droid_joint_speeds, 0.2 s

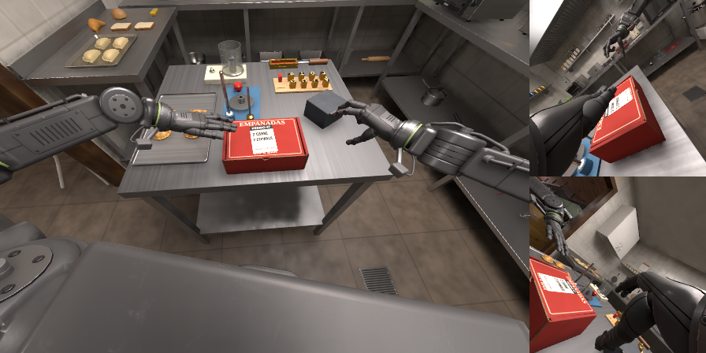R joints 92 74 -103 126 25 -3 59, 497 -134 176, 43 51 -74, 48 56 67, 70, tips 12 -2 105, 20 80 106, 5 80 105, -9 34 55, -18 33 50. L joints 62 82 -66 122 110 -44 -33, 437 222 118, 11 -21 -97, -46 86 -24, 24, tips 47 -87 63, 23 -120 81, 4 -127 89, -15 -121 82, -34 -103 72. Torso joints 716. Base. Head 9 58. Camera 121 12 492, 53 9 -85, 16 -99 0

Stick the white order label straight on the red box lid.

[0.00, 0.00, 0.00, 0.00, 0.00, 0.00, 0.00, 0.13, 0.000, 0.000, 0.000, 0.000, 0.000, 0.000, 0.000, 0.000, 0.000, 0.000, 0.000, 0.000, 0.000, 0.000, 0.000, 0.05, 0.52, 0.17, -0.01, 0.39, -0.25, -0.23, 0.70, 0.000, 0.000, 0.000, 0.000, 0.000, 0.000, 0.000, 0.000, 0.000, 0.000, 0.000, 0.000, 0.000, 0.000, 0.000, 0.000, 0.000, 0.000, 0.00, 0.00, 0.00]
